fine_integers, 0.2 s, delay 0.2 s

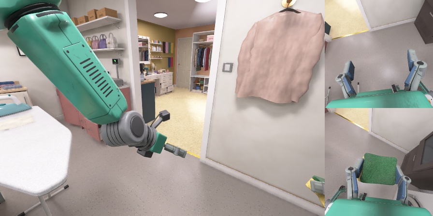R 489 -198 150, 75 13 -65, 17 -99 0, 71. L 486 214 130, 75 -13 -65, -17 -98 0, 116. Base. Head 28 20. Camera 126 41 420, 83 44 -35, 47 -88 0
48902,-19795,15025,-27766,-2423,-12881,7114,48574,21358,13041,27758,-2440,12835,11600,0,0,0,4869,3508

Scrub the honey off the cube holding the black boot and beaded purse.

48830,-19736,15076,-27756,-2437,-12916,7002,48517,21421,13046,27751,-2427,12853,11600,10307,2206,1273,4861,3505
